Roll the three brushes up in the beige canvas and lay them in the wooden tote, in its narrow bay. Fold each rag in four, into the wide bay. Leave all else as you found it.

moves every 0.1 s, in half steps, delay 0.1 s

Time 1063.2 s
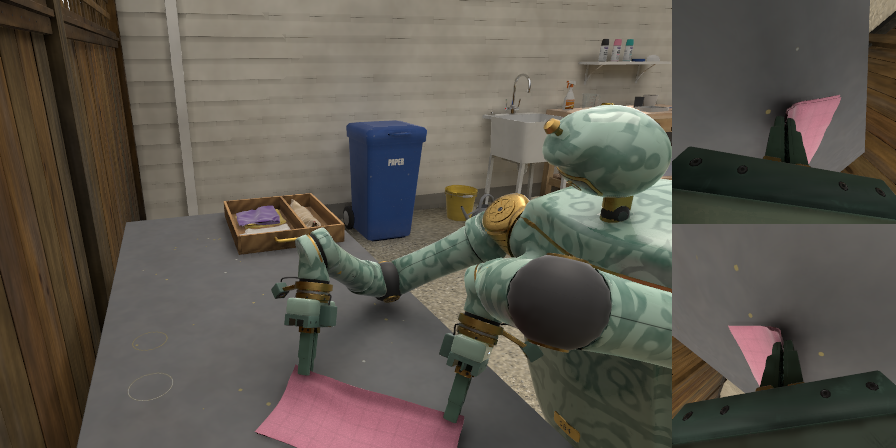C519 R486632428490588453539547580002e530623501 L544634400469587463462453421002e554557355

R499498502500500500500 L500496496500502500500
L497488490502502501500
hold
hold
R499498502
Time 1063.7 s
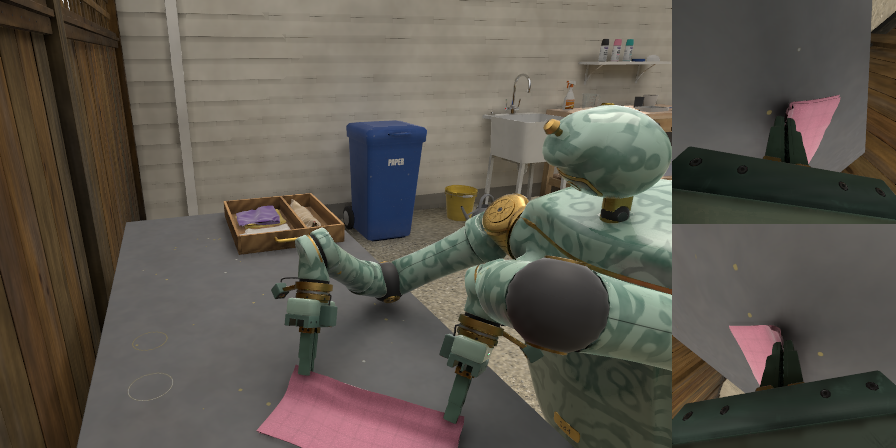C519 R486632428491588453538547580002e529623501 L544633400468588463461453421002e555556354

hold
Re500494506
Re495476526
Re488456543
Re486444548
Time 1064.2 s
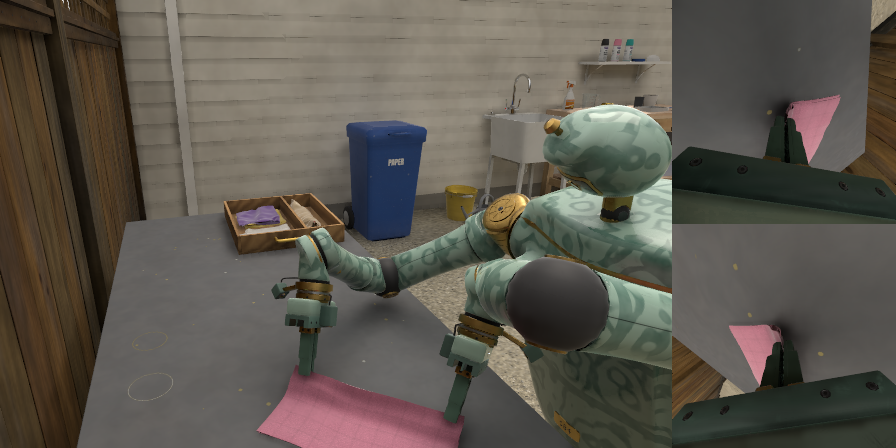C519 R486632427491588453538546580002e528619505 L544633400468587463461453421002e555556354

R499496502499502502500e489440545
Re491440540
R499496504e491438535
R497498503e491438529 L500500500
Re493448523
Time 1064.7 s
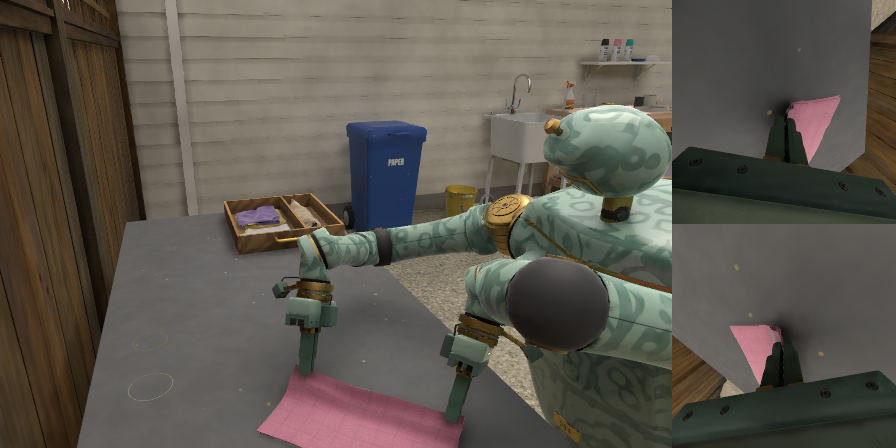C519 R486632427490588453538547580002e525603515 L544633400468587463461453421002e555556354

hold
hold
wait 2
R500500504 L504498501
L503500503
R502502507 L504502506
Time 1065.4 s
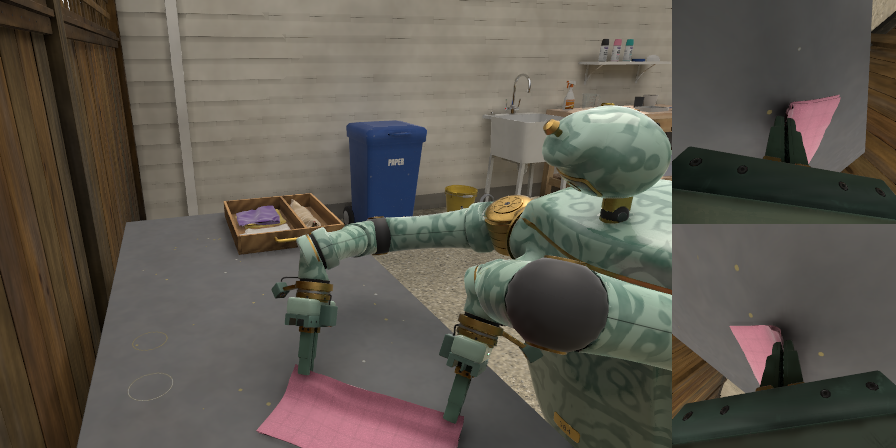C519 R487632428491588453539547580002e525600516 L544633400468587463461453421002e555556355

R505504510501502503500 L505504508499498497500
R506506513 L505504510
R504506512 L505504510
R503504508 L506502507501500498500
R502502505501500503500 L505502504
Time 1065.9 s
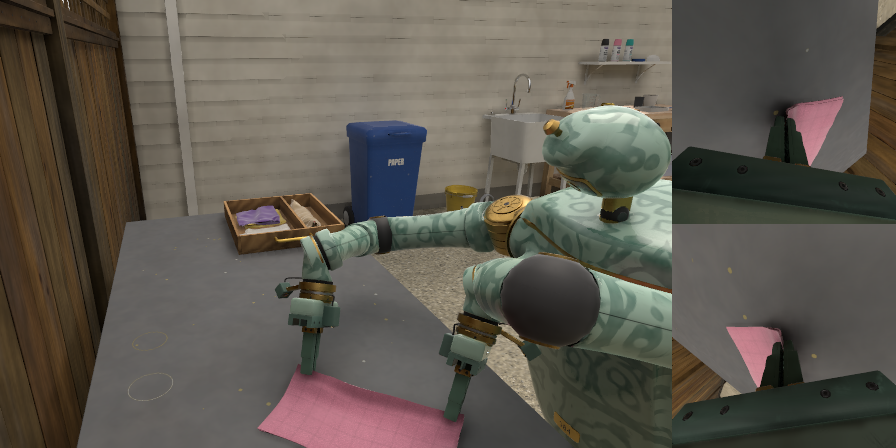C519 R488634430490588453539547579002e526600519 L545634402470588463461453421002e554557358

hold
R501498503
hold
hold
R499498502500500500510 L502498501498498499510
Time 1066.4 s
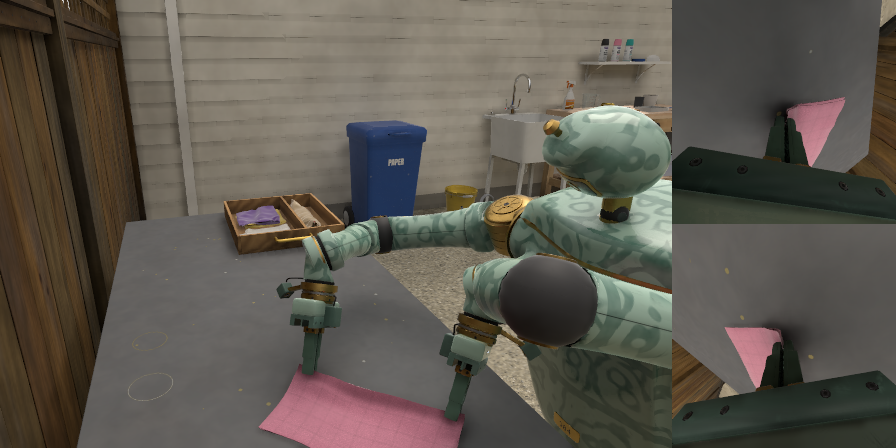C519 R488634430489588454538547580002e527600519 L545635403470588463461453421002e554557358

R499498502500500500506 L502498501498498499506
L500498500500500500500
hold
R503500499500500500508 L500500500500500500508
hold
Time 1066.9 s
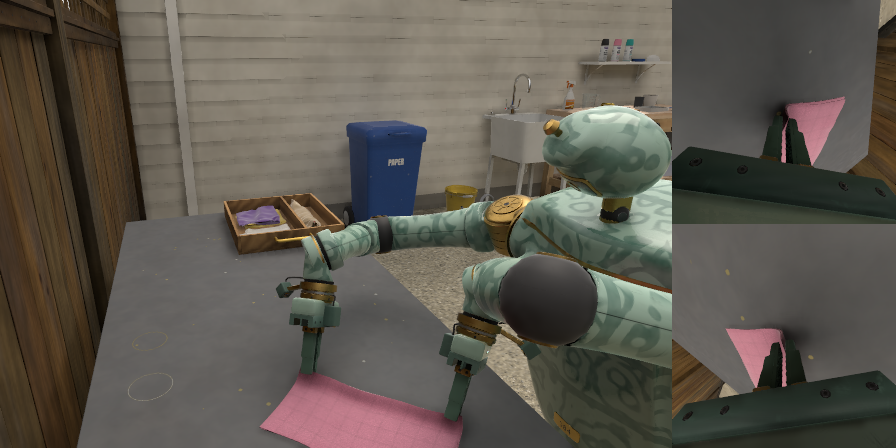C519 R488634431489588454538547580015e527600519 L545635403471588462461453421012e554557358

hold
hold
R501498498500500500507 L503498499500500500507
hold
hold
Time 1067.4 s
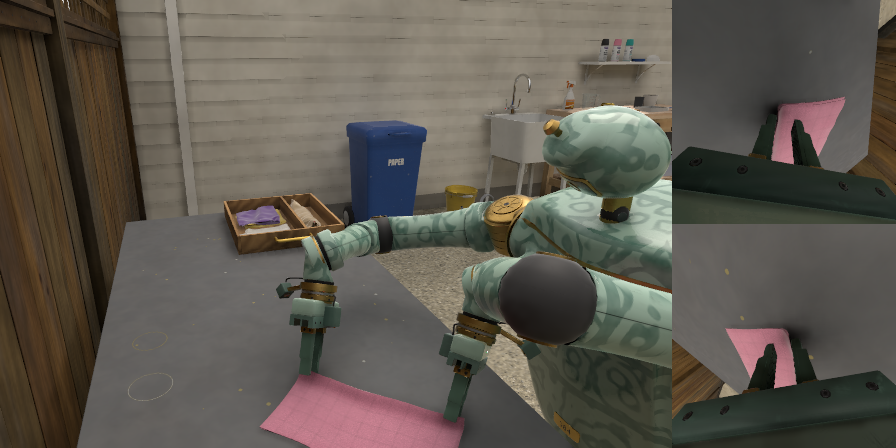C519 R488634430489588454538547580022e527600519 L545635403471588462461453421022e554557358

hold
R502496501 L500496500502500501500
R501492503503500499500 L501492503503500499500
R503484503505500498500 L501486503505500498500
R505480504508500497500 L503480503508500497500
R505476504510500495500 L503476503510500495500
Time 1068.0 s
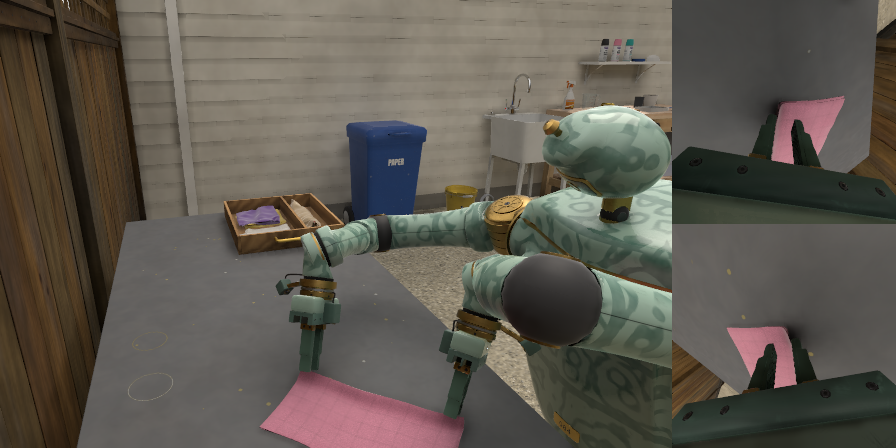C519 R488632431490589456539545581022e526599518 L545633403472589465461456419022e554556357

R505472504511502493500 L503472503511502493500
R505472504512506492500 L501474503511504493500
R507478503512510492504 L497478497511508493504
R510482502511516493500 L491484490508514490500
R515486501511522493504 L485486484506522489504
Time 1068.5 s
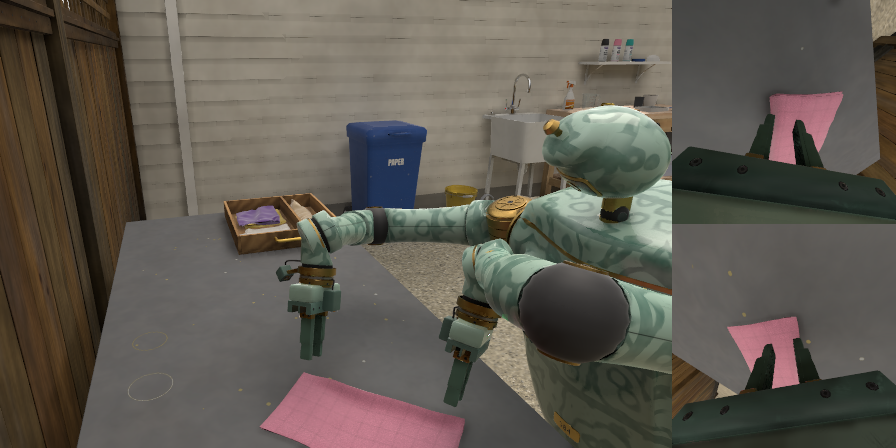C519 R489626432493594465545534582026e522593515 L545626403476594475455466417026e556555349

R515490499512526492500 L480490480506526489500e504538444
R517492500512530492504 L478492474505528487504
R517494500512532492500 L476494474505530487500
R517494500512530492503 L478492474504530489504
R518492498512530492500 L478492474504530489500
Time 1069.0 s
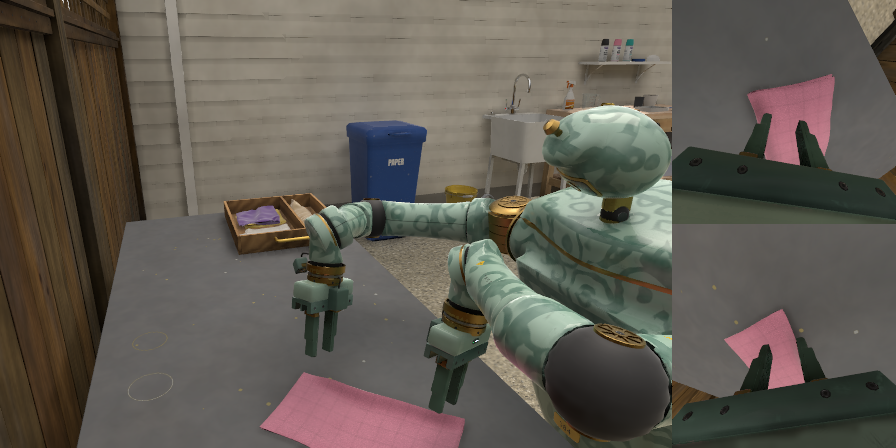C519 R493624432492597477567522570037e520587512 L540624397482597486433477430038e558564335

R518492498512532492504 L478492474504530489503
R517492500512532492500 L478494474504530489500
R517492500510532491504 L478492474504530489504
R520492499512532492500 L478492473505530487500
R520494499512532492504 L478492473504530489504e510532478
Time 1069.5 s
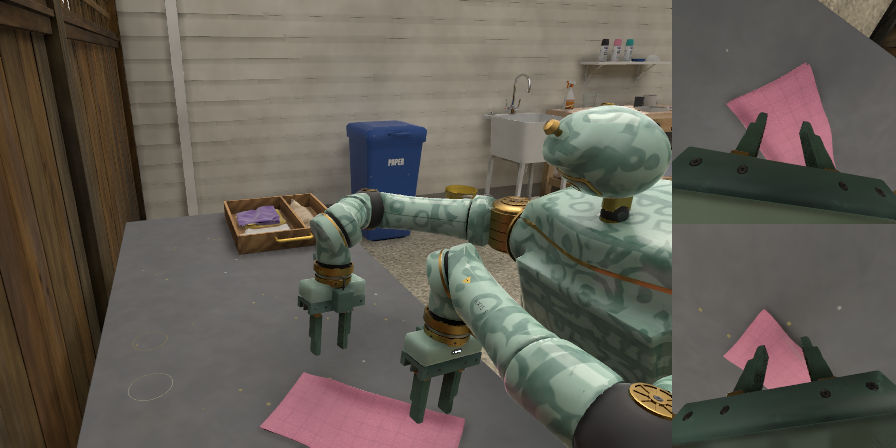C519 R497622432494599489586510549045e518581508 L534623390490599494414488451045e561572325

R520494499512530492500 L479494475504530489500
R519494496509532493503 L478494479504532489503
R520496493507532494500 L474496484504532491500
R522498487504532495504 L469500491505532493504
R525502479501532496500 L465502502503532497500
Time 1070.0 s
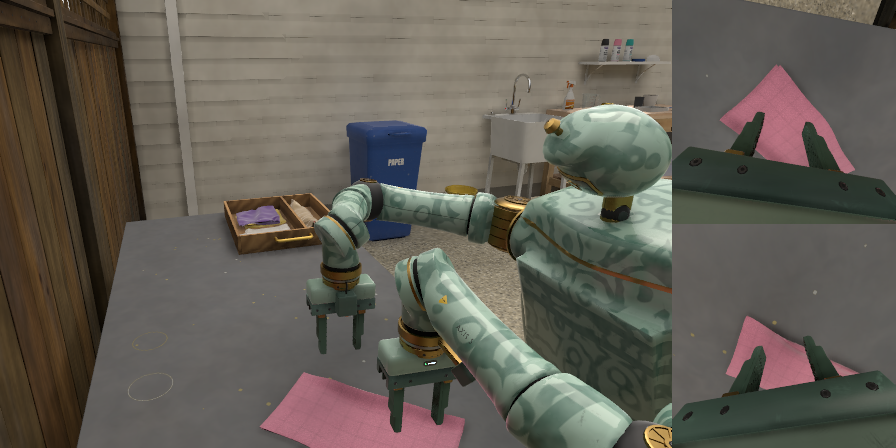C519 R502621431499600499597502523056e516574503 L527621384499600500403499477056e563579322

R527504474499534497503 L464506510503532499504
R528506472496534499500 L463506514502534501500
R526506471496534500504 L463508514504534501503
R526508471496534500500 L461506513504534501500
R526508471496534500504 L461508513504534501504
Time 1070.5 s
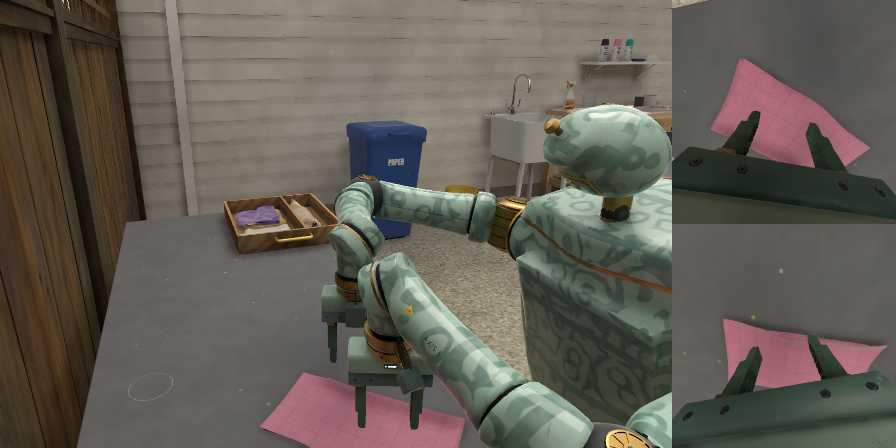C519 R509623424499600497600501492063e515571498 L517623386502600504400501508063e559584328

R528508472496534500500 L460506515504534501500e486528537
R526506471497532501500 L462506516504532501500e487528540
R523504474498530499500 L467506513502530501500
R521504478498526499503 L472506511501526503503
R516504485496518500500 L479504509501518503500
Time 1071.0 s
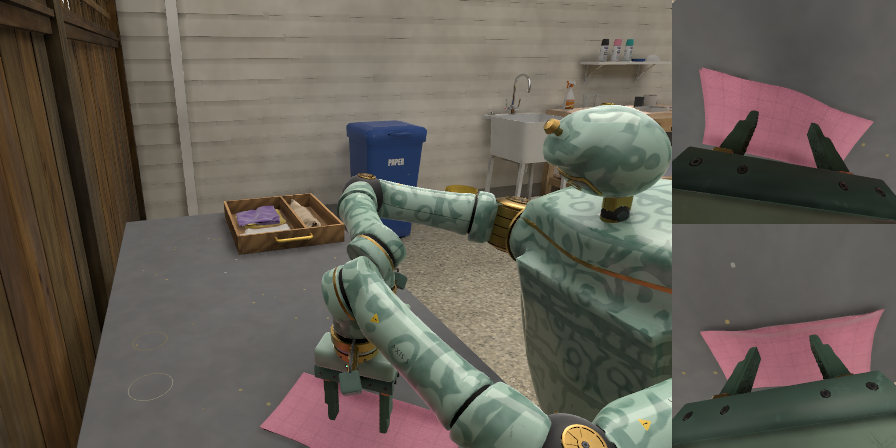C519 R515625417497600495593501463070e514568493 L507625389504600506407501537070e556590338

R510502491497510501500 L487502506501512503500
R506500496498506499500 L493498502
hold
R500498500500500500500
L502500501500500500500
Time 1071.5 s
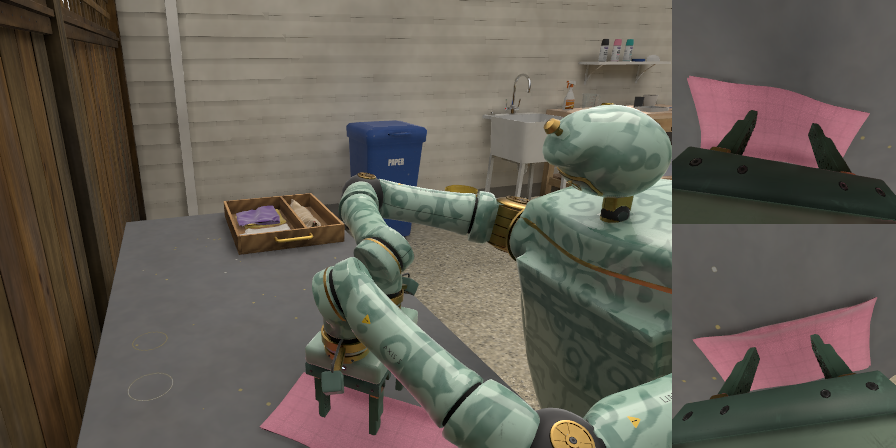C519 R517626415497600494590500456070e514568491 L505626390503600506410500543070e555592341

R502500501
R502504501 L502504501
R500512500 L502510501
R500524500500498500500 L500522500500498500500
R500532500500496500500 L501532498
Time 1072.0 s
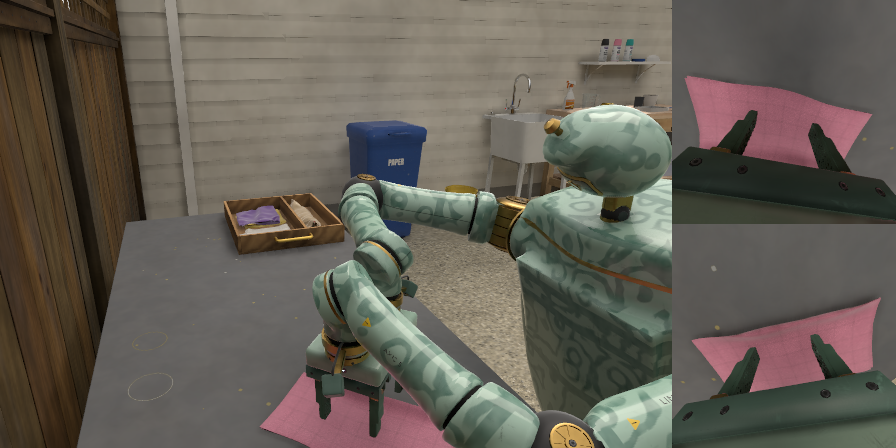C519 R517628415497600494590500456070e514568491 L505628390503600506410500543070e555593341

R499536502500496500500 L502536501500496500500
R497536501500496500500 L502534501
R499528502 L502528501
R500516500 L502516501
R502506501 L502506501
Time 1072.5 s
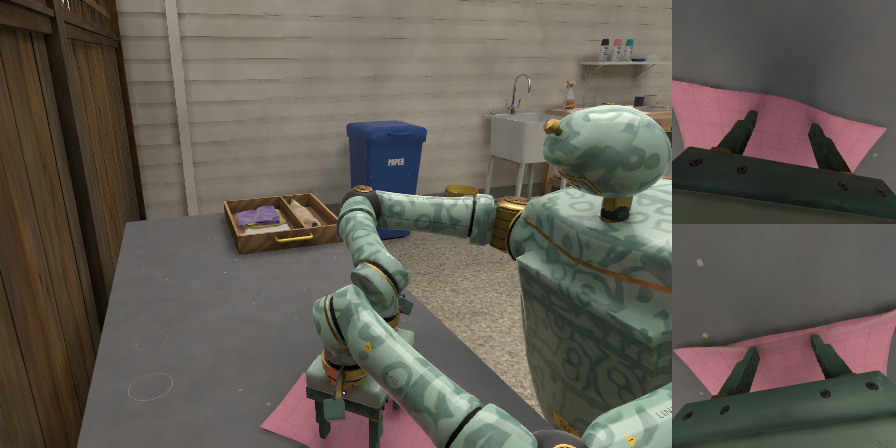C519 R516636415497600494591500459070e513575491 L505636390503600506409501541070e556599341

hold
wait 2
R500500500 L501500498
R500502500 L500504500
R502504501 L500506500
R502504501 L502506501
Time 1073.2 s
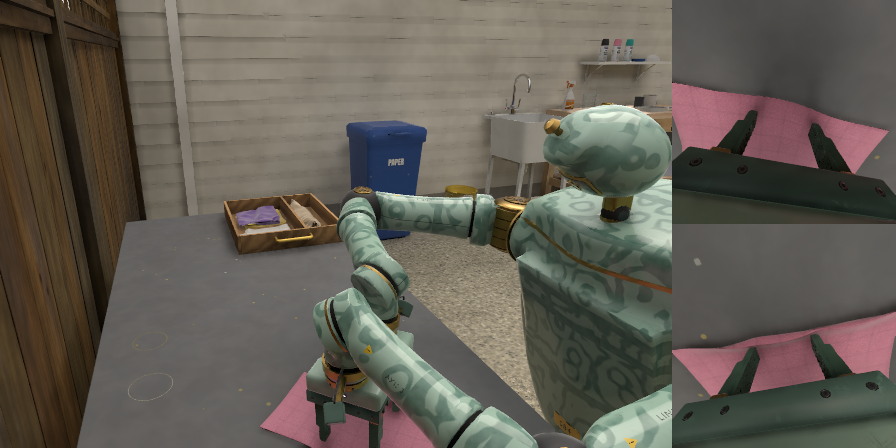C519 R516637415497600494591500459070e513576491 L505637390503600506409500542070e556600342

R502504501 L502506501
L502506501
R502504501 L502504501
L500504500
R500504500 L500506500
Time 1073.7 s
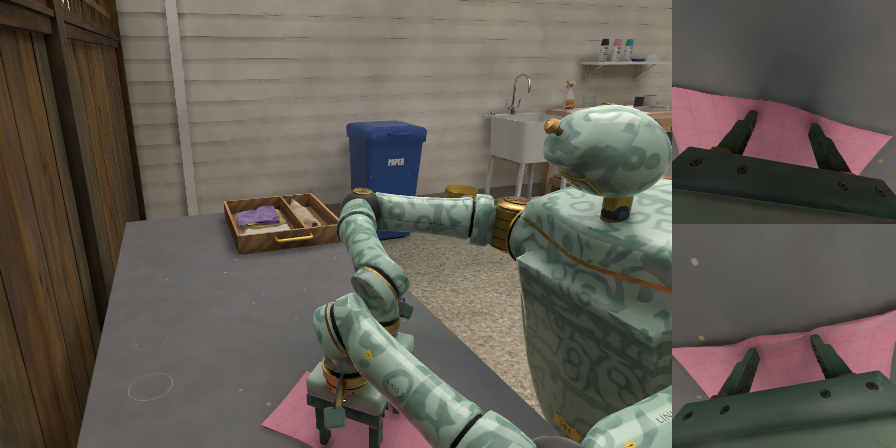C519 R516638415497600494591500459070e513576491 L505639390503600506409500541070e557601342

L500508500
R500504500500500500494 L500508500500498500494
hold
R499504502 L501506498
R499504502
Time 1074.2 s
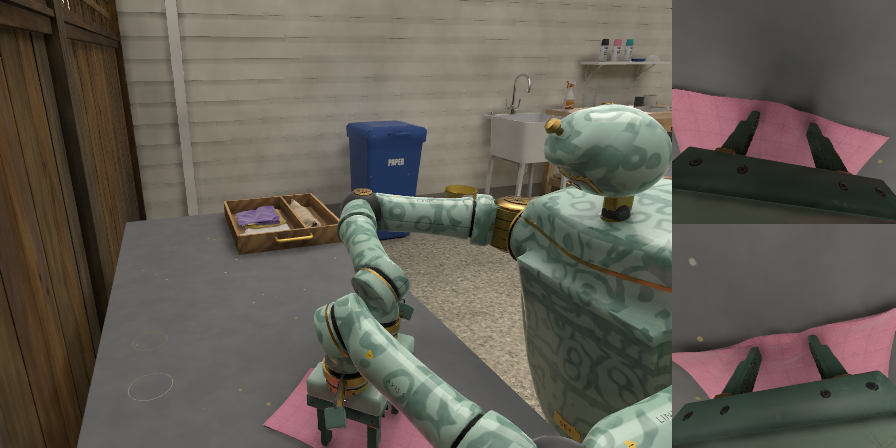C519 R516638415497600494591500459063e513576490 L505639390503600506409500541064e557601342

R500504500499500502496 L500506500500500500495
hold
R500504500500500500500
hold
R500504500500500500495 L501504498500500500495
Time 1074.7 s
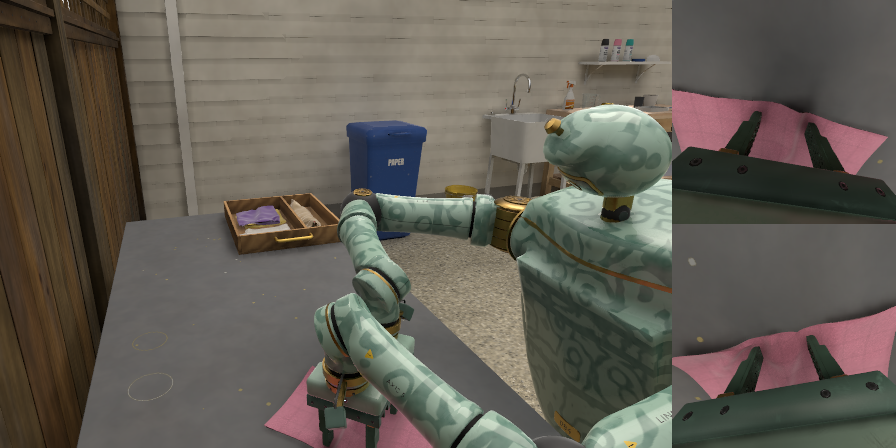C519 R516639415497600494591500459059e513577491 L505639390503600506409500541059e557601342

R500506500
L500506500
hold
R500504500500500500495 L500506500500500500496
hold
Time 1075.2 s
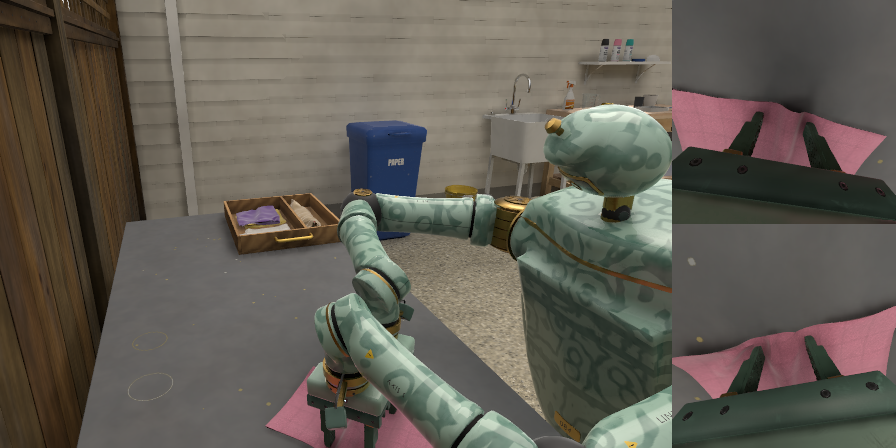C519 R517639415497600494591500459050e513577491 L505639390503600506409500541050e557601342

R497506501
hold
R500506500500500500495 L500506500500500500494
hold
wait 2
R500504500500500500495 L500506500503500499496
